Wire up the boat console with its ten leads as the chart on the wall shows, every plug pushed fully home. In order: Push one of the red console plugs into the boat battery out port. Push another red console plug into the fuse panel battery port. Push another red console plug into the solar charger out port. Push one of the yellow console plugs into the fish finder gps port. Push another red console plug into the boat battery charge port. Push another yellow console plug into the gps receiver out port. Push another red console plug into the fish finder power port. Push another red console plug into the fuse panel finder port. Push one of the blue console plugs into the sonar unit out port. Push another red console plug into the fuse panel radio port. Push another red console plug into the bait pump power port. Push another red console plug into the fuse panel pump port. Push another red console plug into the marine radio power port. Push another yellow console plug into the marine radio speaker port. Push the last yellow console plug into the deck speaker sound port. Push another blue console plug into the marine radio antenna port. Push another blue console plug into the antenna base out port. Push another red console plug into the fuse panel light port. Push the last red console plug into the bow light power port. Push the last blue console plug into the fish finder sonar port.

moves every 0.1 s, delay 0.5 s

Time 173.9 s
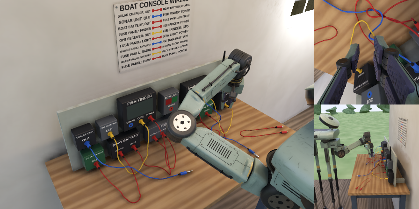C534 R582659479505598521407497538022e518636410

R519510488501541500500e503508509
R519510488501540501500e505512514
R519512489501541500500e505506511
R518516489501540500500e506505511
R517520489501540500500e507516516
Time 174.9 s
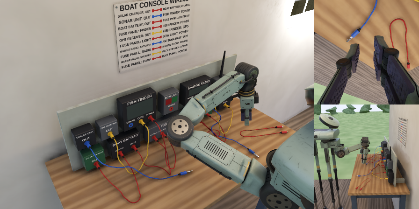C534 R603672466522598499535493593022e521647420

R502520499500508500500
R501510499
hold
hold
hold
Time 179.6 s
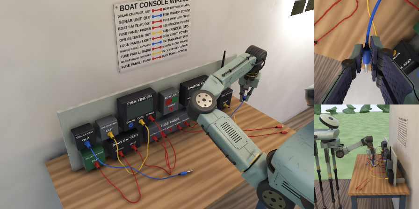C534 R608662505504598520406497533011e541627433

R490506519501470500500
R490504518501481500500
R490503516501492500500
R492502511
R496501505500500500500
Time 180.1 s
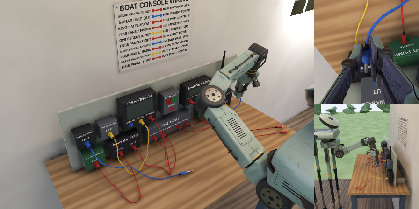C534 R604665516491598519409500458011e550625439

hold
hold
hold
hold
hold
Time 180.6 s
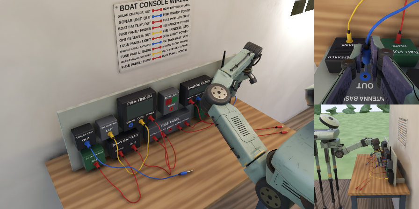C534 R599667523488598518418500443011e554626442

R499500504
R497500507499499499500
R496500507
R497500506500500500500
R496500506
R495500506
R495500507
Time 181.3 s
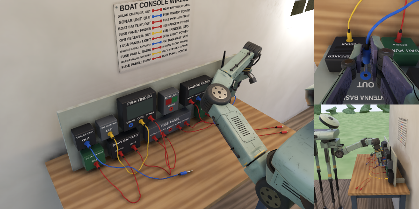C534 R599667524488598517418500443011e554626442

R496500507
R495500507
R494500509e503498501
R494500509
R494500509
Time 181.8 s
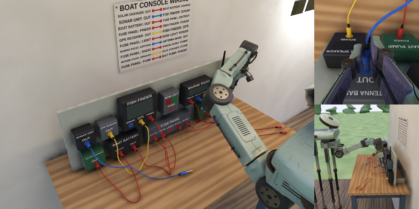C534 R597667528488598517418500443011e556628444

R492501511
R491501513
R493501510
hold
R498500502
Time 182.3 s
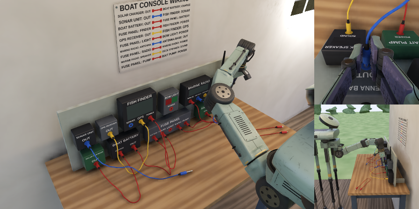C534 R595666530489598515418499443011e558628445

R500500499
R501500498
hold
hold
R501500499500500500511
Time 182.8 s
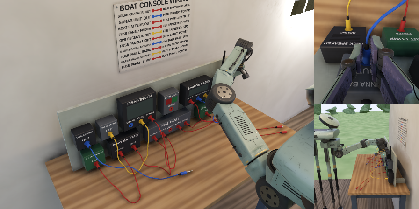C534 R594667532489598515418500443011e559628445

hold
hold
hold
R500499499
R505496493
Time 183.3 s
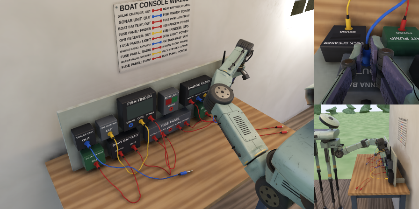C534 R594667532488598517418500443013e558628445

R510491486
R514482479e497486491
R518474474500501500500e498481489
R525471467499508500500e497482489
R531476464499517500500e496487491
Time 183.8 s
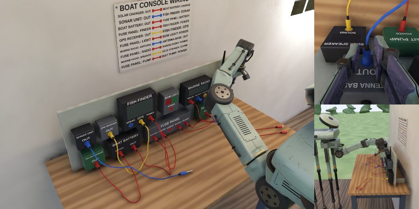C534 R595666530488598517418500443022e557628444

R536492472499527501500e498497496
R540507482499537502500e501507504
R540516490499541502500e504513510
R539517494499541501500e506515512
R539517495499541501500e509517514
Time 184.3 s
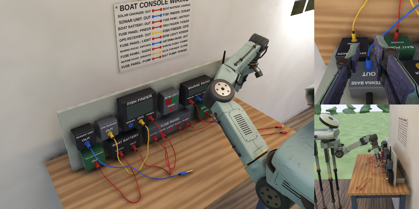C534 R606654515490598519412500453022e555620439

R539519495500540501500e510518514
R538520495501540501500e510519513
R538520495501541501500e513520514
R538522495501541501500e515521514
R538527496501541501500e517522514
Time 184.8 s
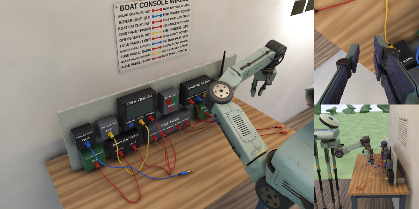C534 R628661508502598521404496527022e558626444

R534536497501537500500e515525513
R530545497501533500500e512530512
R521544498502524500500e506529508
R515539498501518500500e504522505
R509529499501512499500
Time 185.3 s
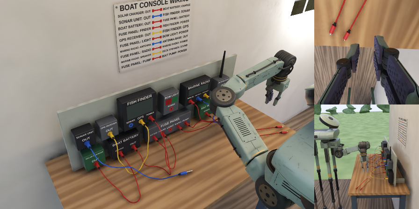C534 R647671506513598517443493582022e564634450

R506519500501507499500
R503510500500503500500
hold
hold
hold
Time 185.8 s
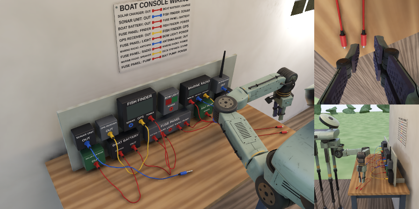C534 R660694504520597510491491599022e570650455

R500505501500498500500
R501510501500497500500
R502515500500497500500
R502518500500496500500
R502518500
R501516500
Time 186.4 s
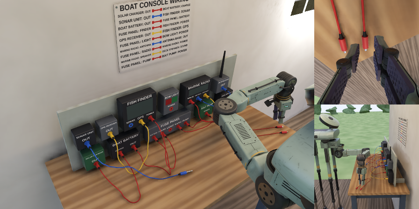C534 R661697504520597510493491599022e570652456

R500512500
R500508500
R500504500e500497500
Re500498500
hold
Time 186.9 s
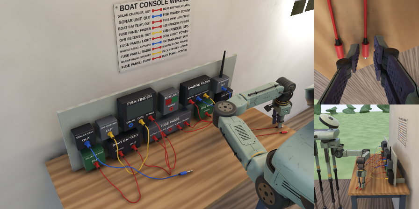C534 R662706505519598511488492599022e571657456

hold
R500502500500500500477
hold
hold
hold
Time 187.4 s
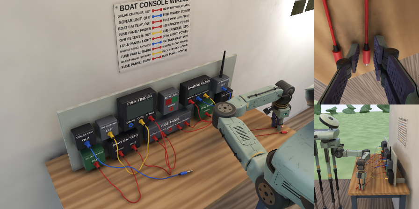C534 R662708505519598511488492599022e570657456

hold
hold
hold
hold
R499497499
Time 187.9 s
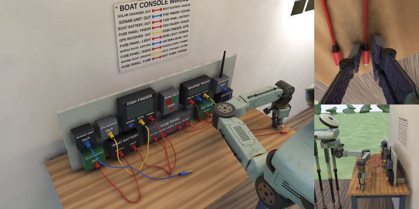C534 R662708505519597511488491599012e570657456

R497489497
R492479494500498500500
R485472489500494500500e485484494
R476468483500490500500e475480489
R468465477499486500500e469479485
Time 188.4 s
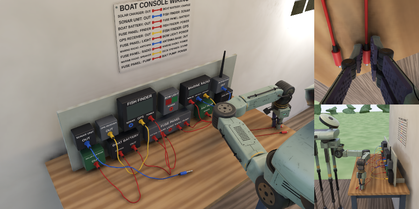C534 R662708505519598511488491599011e570657456

R461467473498484500500e463481480
R457470471498483500500e460482476
R452475470498482500500e458486472
R449481470498482500500e457490468
R448487472498484500500e458494465
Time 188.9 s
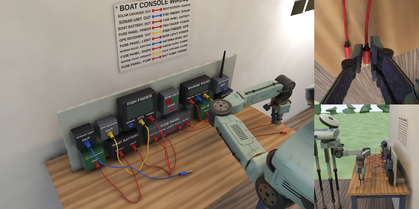C534 R654695498518597514477491597011e559649451

R445492473499485500500e458497460
R444495473499485500500e459500456
R443496472498485500500e461504453
R444496473498485500500e464505450
R445496474499485500500e469505448
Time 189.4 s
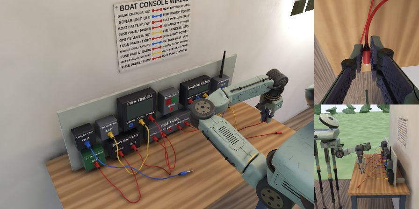C534 R628681483514597518447493584011e536642435

R444497475499484500500e473507446
R442499477498482499500e477510445
R440503480498480499500e481511444
R441507484499478500500
R440510487499475500500
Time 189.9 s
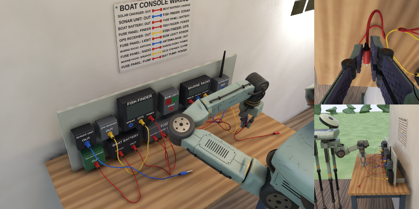C534 R601679470511597520427494568011e519643415

R440513492499472499500
R442517500500469499500e497509465
R443523508500465499500e499505476
R450525519500463500500e499503494
R458528529501462500500e500502512
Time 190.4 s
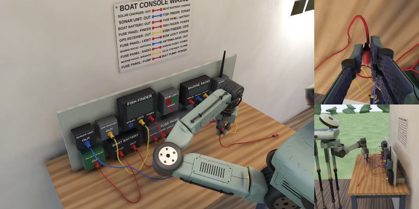C534 R566680458504598521406496534011e505651379

R468526534501466500500e500503522
R475520533501475500500e501502525
R481512527501486501500e501501519
R486507521501494501500
R492503514
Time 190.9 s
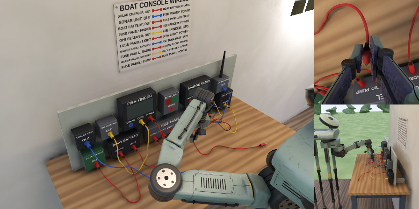C534 R539690460495598520402499479011e504654369

hold
hold
hold
hold
R497500506
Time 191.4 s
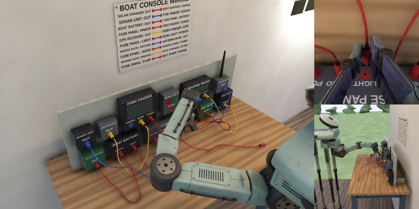C534 R525699476488598517418500443011e505655381

R494500510500501500500
R494500510
R496500506
R497500505
R497500505
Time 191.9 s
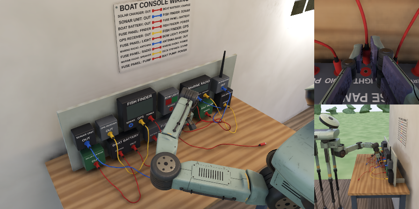C534 R525699477487598518418500443011e505655381

R496500505
R496500506501500500500
R495500507
R495500508
R495500507
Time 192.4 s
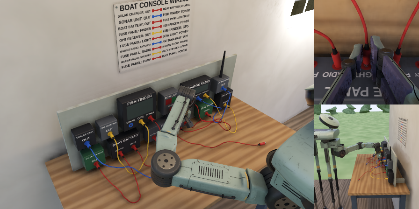C534 R522699481488598517417500444011e506656385

R497500504
R499500501
R501500499
R501500498e499498495
Re500496498
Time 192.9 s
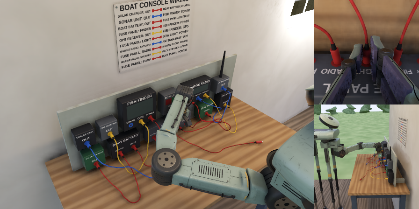C534 R521699483489598517417500444011e506656387

hold
hold
R501500499499500500511
hold
hold
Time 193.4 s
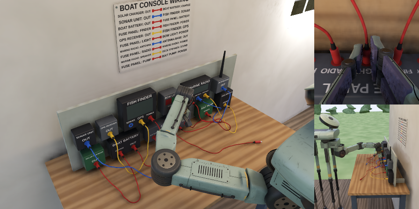C534 R521699483488598518417500444011e506656386

R500500499
R501499498
R505494493
R510488486
R514478479
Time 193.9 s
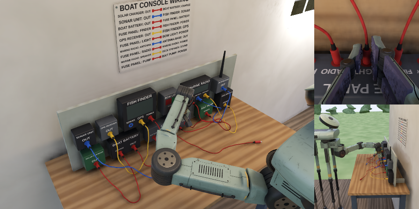C534 R521699482487598518417500444020e506655386

R517467474500501500500
R520458472500505500500e501479483
R524452471500510500500e503472482
R530451477499516500500e507462486
R536451486498522500500e508464498
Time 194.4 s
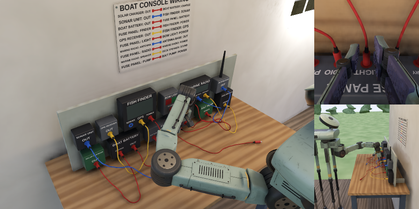C534 R524697479488598518417500444023e506654383

R543455497498527500500e507476514
R548464505499532501500e507485527
R555482509499536501500e506496536
R562499510499540501500e505505541
R564512510500542501500e506512543
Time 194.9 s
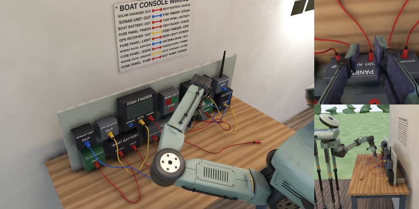C534 R538671464490597520408499460023e508637374

R562518510500541501500e508514544
R562520509500540501500e512515547
R561520509501540501500e516516548
R560522509501540500500e519517547
R557524509501538500500e522517545
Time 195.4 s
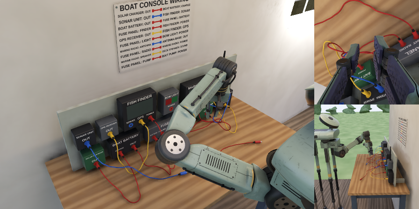C534 R564659466500598522401496517023e511634388

R553533509502535500500e523521541
R546541508502530500500
R534543506501523499500
R523540505501515499500
R514531503501509500500
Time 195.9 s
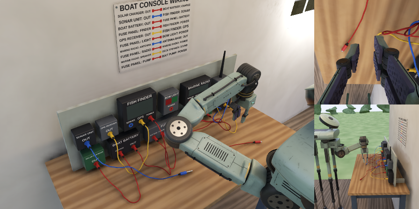C534 R600672471514598516447494585023e521643419

R508521502501505500500e502508503
R503512501501503500500e501504501
Re499501499
hold
hold
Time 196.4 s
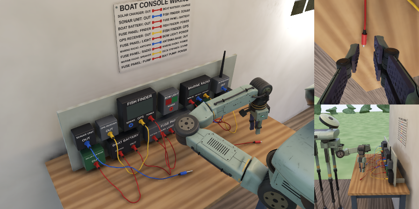C534 R619691474519598510488492599023e529655431

R500505501
R501510501500499500500
R501515500
R501518500
R501518500500499499500
